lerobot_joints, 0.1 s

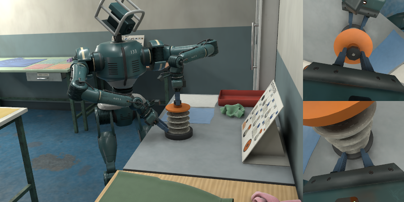R joints 78 12 -112 102 46 -28 37, 376 147 45, 16 69 -70, 98 -22 0, 42. L joints 104 55 -102 119 97 -86 -42, 391 214 187, 0 0 -100, -97 26 0, 40. Torso joints 379. Base. Camera 1885 -316 712, -92 24 -31, 27 96 -6
{"right_j1.pos": 78.0, "right_j2.pos": 12.2, "right_j3.pos": -111.6, "right_j4.pos": 101.7, "right_j5.pos": 45.7, "right_j6.pos": -28.3, "right_j7.pos": 36.7, "right_grip.pos": 38, "left_j1.pos": 103.6, "left_j2.pos": 55.0, "left_j3.pos": -101.8, "left_j4.pos": 119.3, "left_j5.pos": 96.6, "left_j6.pos": -85.8, "left_j7.pos": -41.7, "left_grip.pos": 37, "t1.pos": 378.8, "forward.pos": 0.0, "left.pos": 0.0, "turn_left.pos": 0.0}

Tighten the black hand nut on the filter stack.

{"right_j1.pos": 77.7, "right_j2.pos": 11.7, "right_j3.pos": -111.8, "right_j4.pos": 100.8, "right_j5.pos": 45.8, "right_j6.pos": -28.3, "right_j7.pos": 36.5, "right_grip.pos": 38, "left_j1.pos": 105.1, "left_j2.pos": 54.8, "left_j3.pos": -103.2, "left_j4.pos": 119.3, "left_j5.pos": 97.2, "left_j6.pos": -84.8, "left_j7.pos": -50.4, "left_grip.pos": 28, "t1.pos": 376.6, "forward.pos": 0.0, "left.pos": 0.0, "turn_left.pos": 0.0}
